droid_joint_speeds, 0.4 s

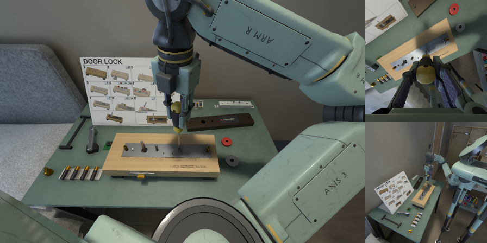R joints 40 110 -49 124 -48 109 106, 472 141 264, -1 0 -100, -14 -99 0, 31. Torso joints 608. Base. Head 22 48. Camera 230 29 536, 62 25 -74, 37 -93 0

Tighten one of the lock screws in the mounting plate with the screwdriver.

[-0.02, -0.01, 0.01, 0.01, -0.01, 0.02, -2.12, 0.99, -0.001, 0.000, 0.000, 0.000, 0.00, 0.00]
